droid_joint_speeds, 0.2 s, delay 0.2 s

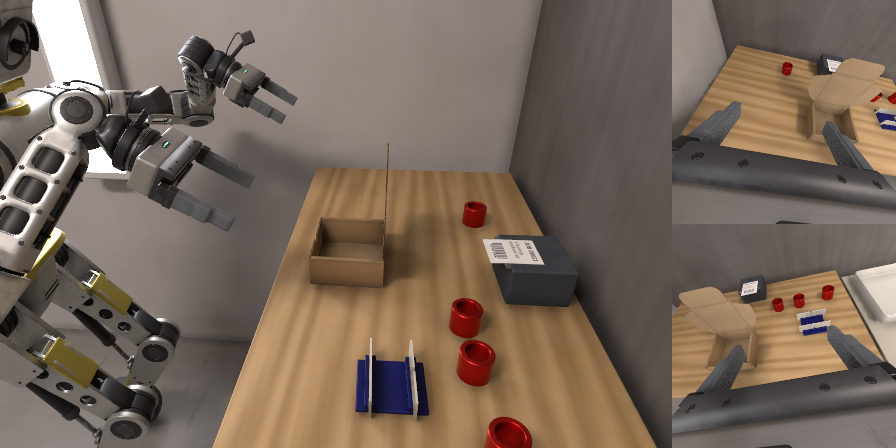R joints 60 58 -27 124 -134 93 45, 509 -306 259, 85 -9 -52, -10 -99 0, 110. L joints 75 31 -48 111 -142 91 45, 561 112 260, 85 -15 -51, -19 -98 -3, 110. Torso joints 346. Base. Camera 618 -848 533, 4 86 -51, 100 -6 -2

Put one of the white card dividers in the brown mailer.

[0.00, 0.00, 0.00, 0.00, 0.00, 0.00, 0.00, 0.00, -0.03, 0.08, 0.06, -0.01, 0.06, -0.07, -0.06, 0.00, 0.000, 0.000, 0.000, 0.00]
